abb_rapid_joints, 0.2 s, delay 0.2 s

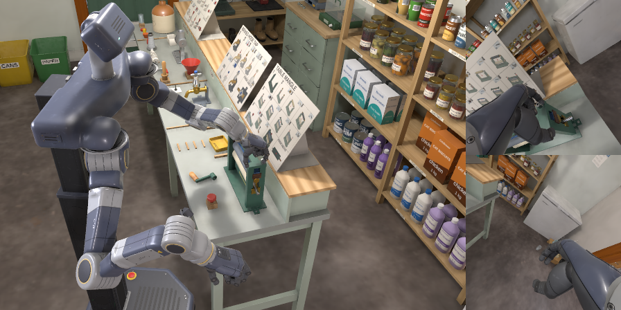R joints 82 54 -46 97 66 -95 -22, 430 -442 322, 0 0 -100, 97 26 0, 40, tips 15 20 124, 23 74 125, 6 75 125, -10 40 66, -21 39 59. L joints 29 49 -68 105 12 -108 70, 500 137 249, 0 1 -100, -89 -45 0, 35, tips 15 -14 125, 16 -84 125, 7 -44 74, -10 -41 66, -21 -39 59. Torso joints 696. Base. Camera 462 -1120 1243, -3 79 -61, 100 5 2
T_ROB_R: MoveAbsJ [81.8,54.2,-46.2,97.5,66.5,-95.3,-22.3], vmax, fine, tool0;
T_ROB_R: g_MoveTo 39.7;
T_ROB_R: Set_thumb [15.1,19.8,124.3];
T_ROB_R: Set_index [23.3,74.3,125.1];
T_ROB_R: Set_middle [5.9,74.6,125.5];
T_ROB_R: Set_ring [-10.1,39.9,66.3];
T_ROB_R: Set_little [-21.1,39.4,59.4];
T_ROB_L: MoveAbsJ [28.5,48.8,-68.0,105.0,11.6,-108.3,70.1], vmax, fine, tool0;
T_ROB_L: g_MoveTo 35.1;
T_ROB_L: Set_thumb [14.7,-13.6,124.7];
T_ROB_L: Set_index [15.9,-83.6,125.4];
T_ROB_L: Set_middle [6.6,-43.7,74.1];
T_ROB_L: Set_ring [-9.9,-40.7,65.7];
T_ROB_L: Set_little [-21.1,-39.4,59.0];
Set_torso [696.1];
Set_base [0.0,0.0,0.0];

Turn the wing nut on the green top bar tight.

T_ROB_R: MoveAbsJ [81.8,54.2,-46.2,97.6,66.4,-95.4,-22.2], vmax, fine, tool0;
T_ROB_R: Set_thumb [15.2,19.6,124.3];
T_ROB_R: Set_index [23.4,75.0,125.1];
T_ROB_R: Set_ring [-10.1,39.9,65.9];
T_ROB_R: Set_little [-21.6,39.4,59.4];
T_ROB_L: MoveAbsJ [32.2,46.5,-69.5,109.4,10.5,-109.9,69.3], vmax, fine, tool0;
T_ROB_L: g_MoveTo 31.0;
T_ROB_L: Set_thumb [14.7,-13.7,124.7];
T_ROB_L: Set_index [15.2,-75.6,125.5];
T_ROB_L: Set_middle [6.6,-43.5,73.3];
T_ROB_L: Set_ring [-9.9,-40.6,65.3];
T_ROB_L: Set_little [-21.6,-39.4,58.4];
Set_base [0.0,-0.1,0.0];
